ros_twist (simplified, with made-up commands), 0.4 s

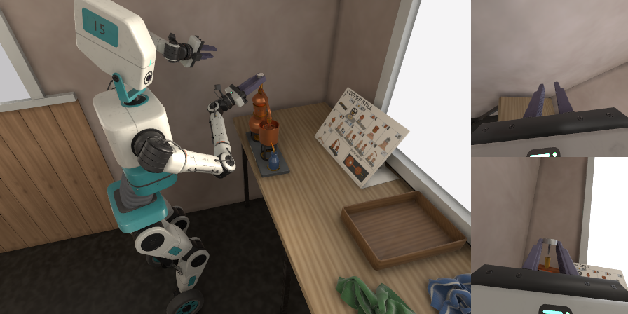R 645 39 367, 92 -8 38, -9 -100 0, 35. L 503 237 465, 86 41 -31, 45 -30 84, 27. Base. Camera -60 -1006 914, 36 69 -62, 86 -50 -6

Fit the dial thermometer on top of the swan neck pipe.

right_twist: {linear: {x: 0.001, y: 0.000, z: -0.008}, angular: {x: 0.00, y: 0.00, z: 0.00}}
right_gripper: {position: 0.025}
left_twist: {linear: {x: 0.000, y: 0.000, z: 0.000}, angular: {x: 0.00, y: 0.00, z: 0.00}}
left_gripper: {position: 0.027}
cmd_vel: {linear: {x: 0.000, y: 0.000}, angular: {z: 0.000}}
